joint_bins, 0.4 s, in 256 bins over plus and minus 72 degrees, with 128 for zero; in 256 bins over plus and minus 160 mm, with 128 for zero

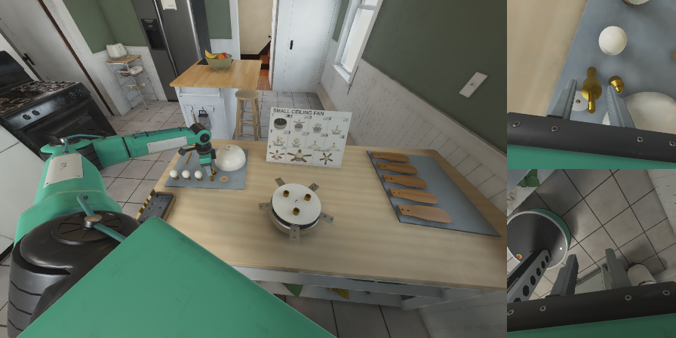R joints 92 122 -79 130 -83 100 10, 241 -562 301, 0 0 -100, -2 -100 0, 38. L joints 52 74 -66 96 79 -78 -28, 521 520 86, 0 0 -100, 75 67 0, 40. Torso joints 746. Base. Head 30 45. Camera 123 41 679, 61 35 -71, 50 -87 0

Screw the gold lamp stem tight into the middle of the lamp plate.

128 128 128 128 128 128 128 88 127 127 127 127 127 130 128 94 128 128 128 128 128 128
